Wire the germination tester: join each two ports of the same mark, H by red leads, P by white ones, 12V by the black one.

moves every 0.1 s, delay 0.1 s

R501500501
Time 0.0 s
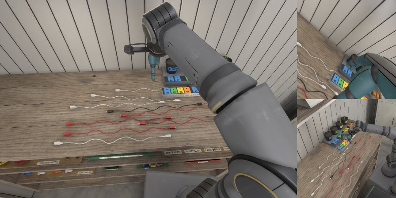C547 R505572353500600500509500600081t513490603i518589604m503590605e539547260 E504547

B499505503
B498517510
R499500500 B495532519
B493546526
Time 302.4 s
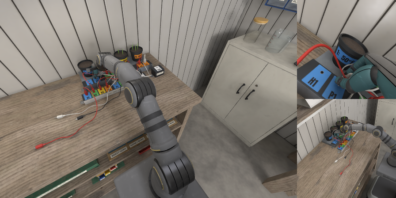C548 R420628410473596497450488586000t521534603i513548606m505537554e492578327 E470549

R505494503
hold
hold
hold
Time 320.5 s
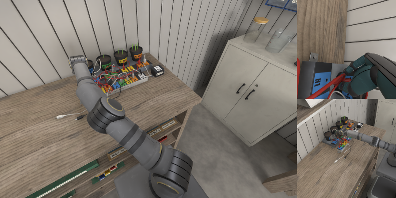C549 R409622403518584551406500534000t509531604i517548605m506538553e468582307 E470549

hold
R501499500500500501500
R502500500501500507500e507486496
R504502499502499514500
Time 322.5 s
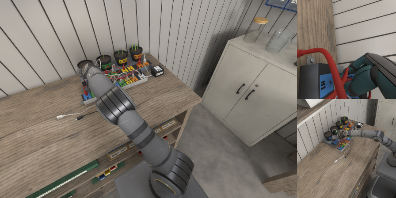C548 R409625404497584554410474534000t508532603i517548605m506538553e477572308 E470549

R500497497
R500499497
R500501498
R500503500
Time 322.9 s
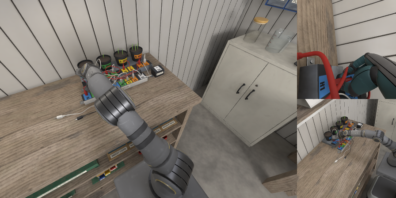C549 R409625403497584554409475534000t508532603i517548605m506538553e477571307 E470549

R500503501
R501504501
R501504500
hold
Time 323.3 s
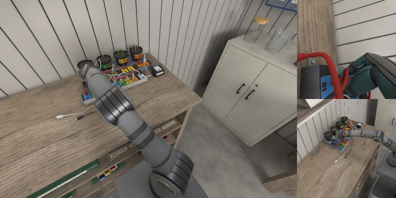C549 R409626403497584554409475534000t508532603i517548605m506538553e477571307 E470549

hold
hold
hold
R502502502t506516494i499482492
R503503503t506514495i499484493
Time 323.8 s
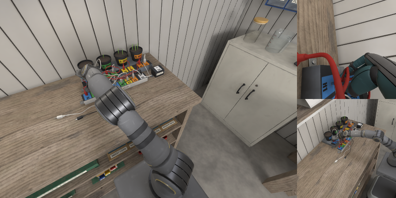C549 R409626403497584554409474534000t508532603i517548605m506538553e477571307 E470549

R503503504t506513496i498485494
R503504503t506512496i498486494
R502504502
R501504502t506513496i503486495
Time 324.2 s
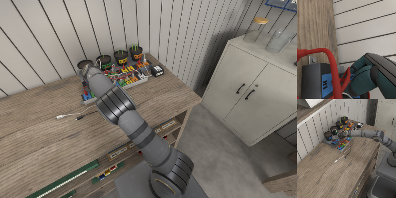C548 R410626403497584554409475534000t508531604i513549605m506538553e477571308 E470549

Rt506512496
hold
hold
R500505500
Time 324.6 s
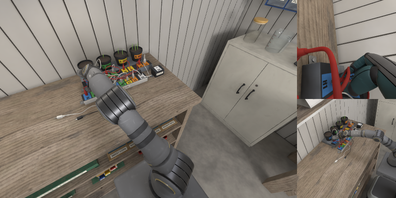C548 R410626404497584554409474534000t509531604i515549606m506538553e477571308 E470549

Rt505512496
R499506500
R500507501
hold
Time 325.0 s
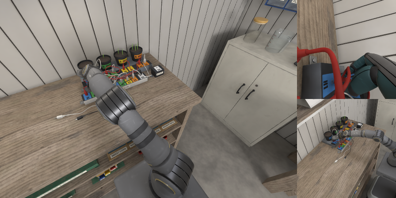C548 R409626403497584554410474534000t509531603i515549606m506538553e477571308 E470549

R500506501
hold
hold
R501502501
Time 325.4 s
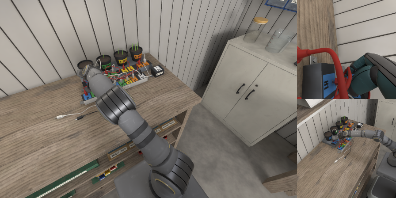C548 R409627403497584554410474534000t508532603i515549606m506538553e477572308 E470549

R501499501498500501500t506507498i500490496m500500502
R501497502490503505500t505498500i499499498m500500505
R502494504479506510500t505492501i498505499m500498507
R502492505471509514500t504492501i498507500m500499507
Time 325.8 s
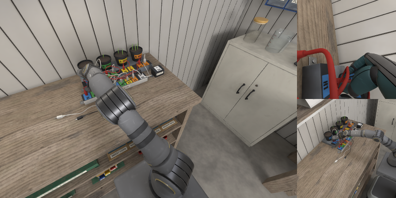C549 R410626403495586550411474536002t509529604i515550605m506537556e477572308 E470549

R502490506467510516500t504493501i498507501m500500502
R502489506465510517500t501496501i499503501m500500502
R503489506466510516500t500499500m500500503
R503492504475507512500m499500503
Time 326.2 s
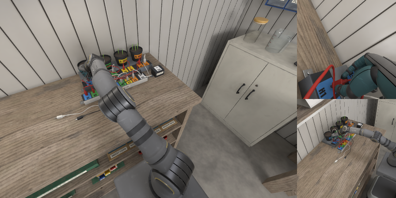C549 R409624404483597519420475554012t513522605i513556606m506536560e476577313 E470549

Rm499501503
hold
hold
hold
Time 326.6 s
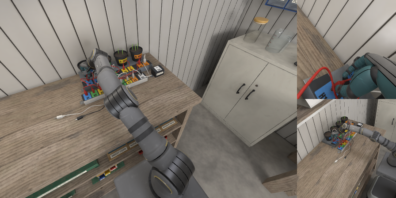C549 R410622404475597504425478562011t513523604i513556606m505537563e478581318 E470549

hold
R501501503t500505500i500493500m500500499
R502502504
Ri501493499
R502501502i501492499
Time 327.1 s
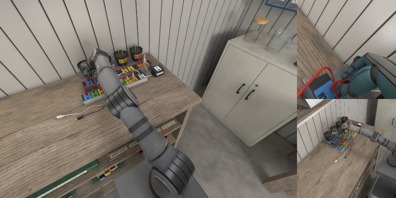C549 R410623405475597504425478562005t513526604i513551606m505537563e478581319 E470549

R501502501t500499500i501494500
Rt500502500i500498500
R501504501t500508498i501494497m500500498
R500505501t500510498i501492497m501500497
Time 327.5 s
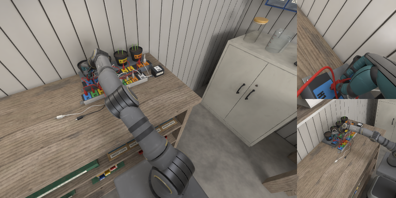C549 R410623405475597504425478562004t513526605i513547606m505537562e478582319 E470549

hold
R500504500t501509498m500500497
hold
Rm500500497
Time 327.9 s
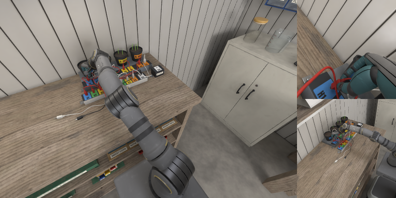C548 R410623405475597504425478562002t512528605i513548606m505537559e478582319 E470549

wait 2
Rm500500498
R500502501
R500499501
R500498501
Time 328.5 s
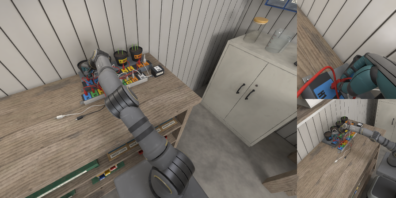C549 R410623405475597504425478562002t512528605i513548606m505537556e478582319 E470549

R500498500
R500499500
R500501500t501506499i501494498
hold
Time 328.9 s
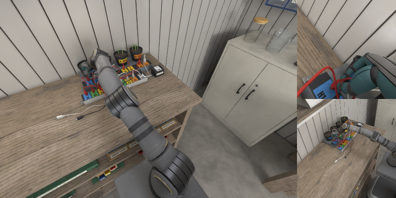C549 R410623405475597504425478562002t512528605i513547606m505537555e478582319 E470549

Rm500500501
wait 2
Rt501506498i501495498m500500501
Rt501502499i500500499m500499503
Rt501498499i500505499m500499504
Rt501496500i499507500m500500502
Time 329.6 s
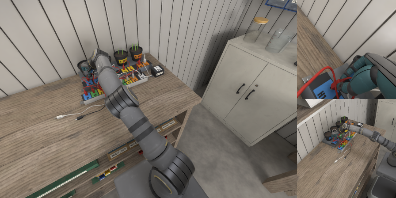C549 R410623405475597504425478562002t512528605i513548606m505537557e478582319 E470549

Ri499506500m500500502
Rm500500503
Ri500501500
Rm500500504
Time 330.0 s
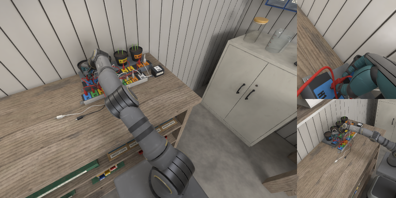C549 R410623405475597504425478562009t513524605i513555605m506536561e478582319 E470549

Rm499501504
R500497500
R500495501
R500493501
R500494501
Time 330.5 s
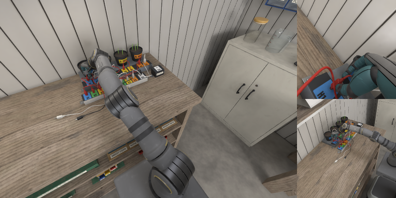C549 R410623405475597504425478562009t513524605i513555605m505537564e478582319 E470549

Rm501500500
Rm500500499
Rm500500498
hold
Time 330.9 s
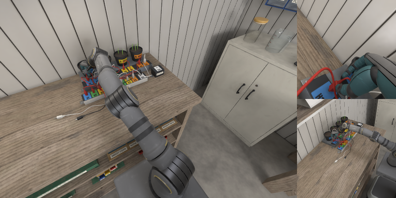C549 R410621405475597504425478562009t513524605i513555605m505537564e478582319 E470549

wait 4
R501499500
hold
hold
R500500499t500506500i500495500
R500500498
Rt500506500i500495500
R500500499t500505500i501494500
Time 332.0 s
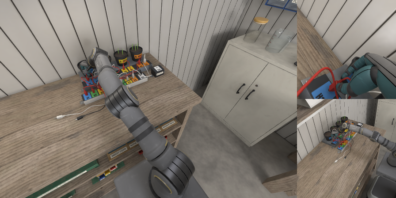C549 R410621405475597504425478562004t513528605i513551606m505537563e478582319 E470549

Rt500505500i501495500
R500501500t500505500i501494500
Rt500503499i500496499
R500503500t500508497i501491497m500500498
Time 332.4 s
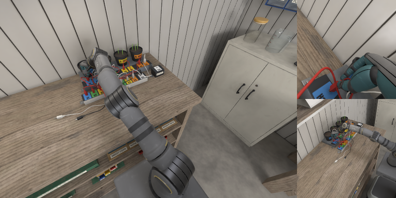C549 R410621404475597504425478562000t513532605i514547606m505537563e478581319 E470549

R501504500t501510497i502488496m500500497
R501506500t501511497
Rm500500497
hold
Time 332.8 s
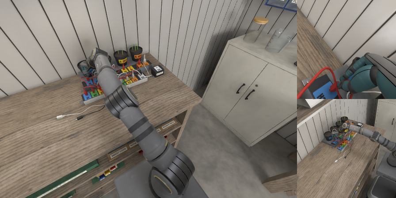C549 R410622404475597504425478562000t512531605i514544606m505537560e478581319 E470549

Rm500500497
hold
hold
R500503501m501500498
R499502501
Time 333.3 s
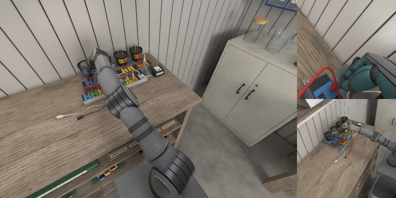C548 R410622404475597504425478562000t512531605i514544606m505537557e478581319 E470549

R499502502
R499503502
R499505502
R500507502m500500499
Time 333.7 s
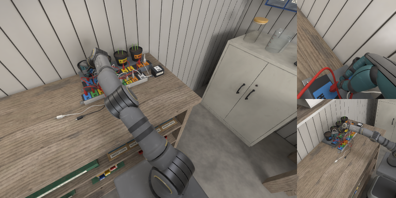C549 R409622405475597504425478562000t512531605i515544606m506537555e478582319 E470549

R500510501
R500513501
R499515501
R499517501499500500500
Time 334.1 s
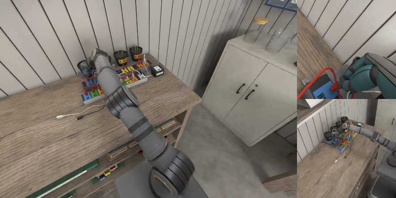C548 R409622405475597504425478562000t511533605i515543605m506537554e477582319 E470549

R498517502t503509498i500493497
R499517503
hold
Rt506505500i501494498
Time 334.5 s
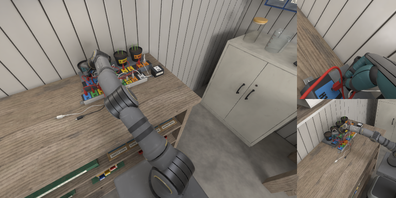C548 R409623405474596504425477562000t507540603i515539604m506537554e477582320 E470549

R499511502
R499507502
R499506502t506505499i501493497
hold
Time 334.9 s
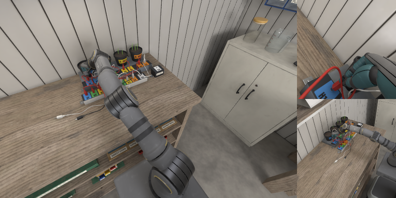C548 R409623405474597504425477562000t507540603i515540604m506538555e477582319 E470549

hold
hold
R499505502
R499504502
R499504500
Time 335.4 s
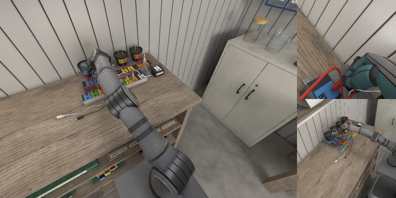C548 R409623405474597504425478562000t507540603i515540604m506538555e477582319 E470549

R499504499
R499505499
R499507499
R500509501
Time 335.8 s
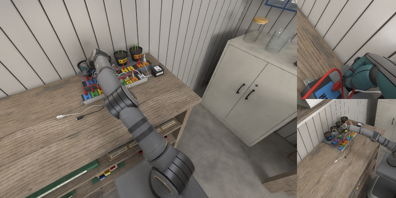C548 R409622404474597504425478562000t507540604i515539604m506538555e477581319 E470549

R500510501
hold
hold
hold
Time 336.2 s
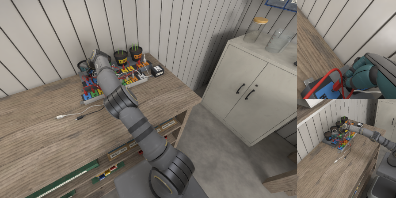C548 R409623404474596504425477562000t507540604i515539604m506538555e477581319 E470549

hold
hold
hold
hold
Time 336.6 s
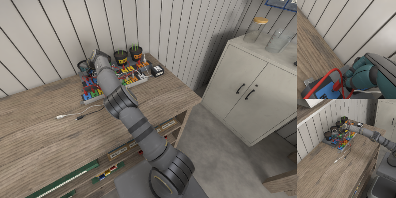C548 R409623404474596504425477562000t507539604i515539604m506538555e477581319 E470549

hold
hold
hold
hold
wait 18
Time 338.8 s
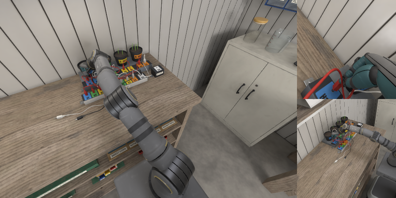C548 R409623404474596504425477562000t506539604i515538604m506538555e477581319 E470549

hold
hold
hold
hold
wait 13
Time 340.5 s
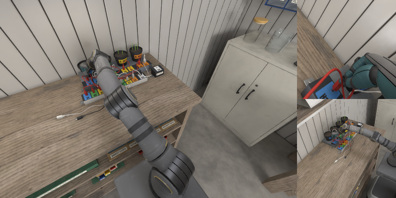C548 R409623404474597504425477562000t506539604i515538604m506538555e477581319 E470549

hold
hold
hold
hold
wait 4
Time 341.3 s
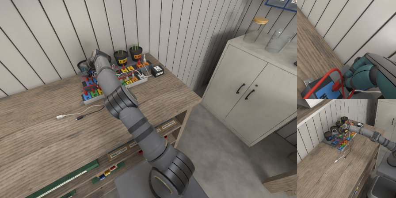C548 R409623404474597504425477562000t506539604i515538604m506538555e477581319 E470549

hold
hold
hold
hold
hold
